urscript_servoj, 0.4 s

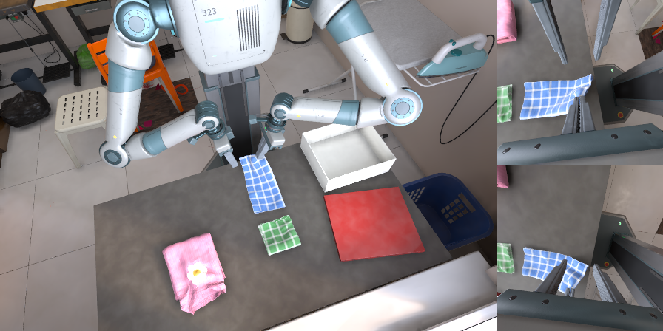R joints 15 33 -71 143 -151 103 -7, 226 -83 118, -1 19 -98, -100 -3 1, 65. L joints 58 26 -120 136 29 -68 35, 239 24 98, -2 -33 -95, -100 -3 4, 3. Torso joints 829. Base. Camera 865 -131 1048, -53 9 -85, 27 96 -7
servoj([0.2589, 0.5780, -1.2311, 2.4994, -2.6391, 1.7975, -0.1268]) # right
rq_move(126) # right
servoj([1.0093, 0.4576, -2.1015, 2.3786, 0.4994, -1.1865, 0.6141]) # left
rq_move(250) # left
set_torso([0.829])
set_base([0.000, 0.000, 0.0000])

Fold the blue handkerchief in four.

servoj([0.1963, 0.5866, -1.2692, 2.4435, -2.7430, 1.6431, -0.1627]) # right
rq_move(246) # left
set_base([0.000, 0.000, 0.0003])
